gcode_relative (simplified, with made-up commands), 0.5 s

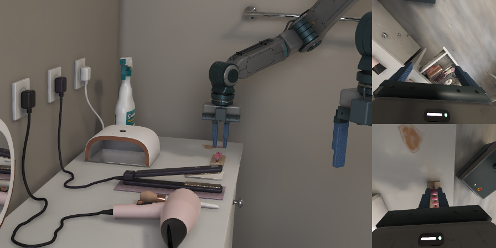R 348 -550 47, 0 0 -100, -71 71 0, 18. L 724 239 233, 0 0 -100, 0 100 0, 110. Camera 1534 801 499, -60 -77 -22, -79 61 5

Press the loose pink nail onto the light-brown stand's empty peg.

T1 G91 G1 X-0.4 Y-0.2 Z-11.5 A0.0 B0.0 C0.0 S15.6
T2 G91 G1 X0.0 Y0.1 Z0.0
